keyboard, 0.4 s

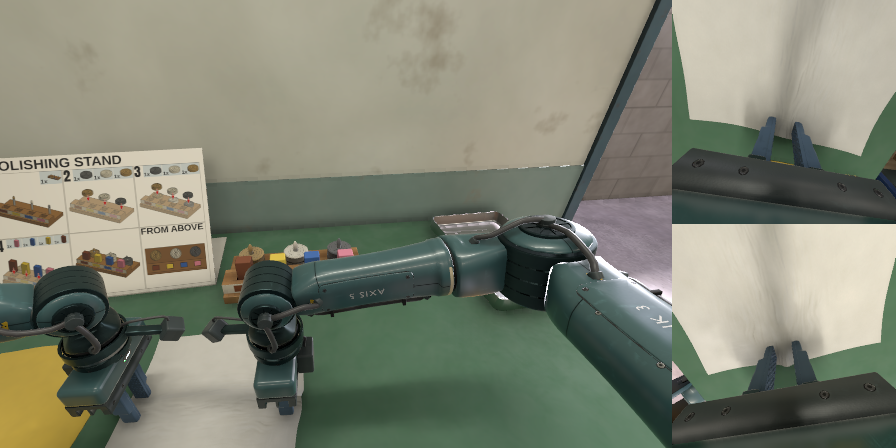R -74 459 258, 1 100 1, -6 -1 100, 23. L -295 459 249, 0 100 0, 7 0 -100, 24. Base. Head -6 31. Camera 473, 0 52 85, 100 0 0

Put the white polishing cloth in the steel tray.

R> d1 x5 L> a1 x6
